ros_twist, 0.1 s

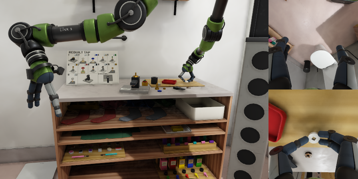R 401 -589 26, 2 2 -100, -67 -74 -2, 22, tips 0 -20 128, 12 19 131, -12 20 131. L 443 592 130, 0 0 -100, -100 0 0, 126, tips 0 75 145, 12 -74 147, -12 -74 147. Base. Camera -142 906 344, 56 -79 -24, -81 -58 1

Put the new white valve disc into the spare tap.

right_twist: {linear: {x: 0.013, y: 0.022, z: 0.056}, angular: {x: 0.00, y: 0.00, z: 0.00}}
right_gripper: {position: 0.007}
right_thumb: {thumb_x: 0.000, thumb_y: 0.000, thumb_z: 0.000}
right_index: {index_x: 0.000, index_y: 0.000, index_z: 0.000}
right_middle: {middle_x: 0.000, middle_y: 0.000, middle_z: 0.000}
left_twist: {linear: {x: 0.000, y: 0.000, z: 0.000}, angular: {x: 0.00, y: 0.00, z: 0.00}}
left_gripper: {position: 0.126}
left_thumb: {thumb_x: 0.000, thumb_y: 0.000, thumb_z: 0.000}
left_index: {index_x: 0.000, index_y: 0.000, index_z: 0.000}
left_middle: {middle_x: 0.000, middle_y: 0.000, middle_z: 0.000}
cmd_vel: {linear: {x: 0.000, y: 0.000}, angular: {z: 0.00}}
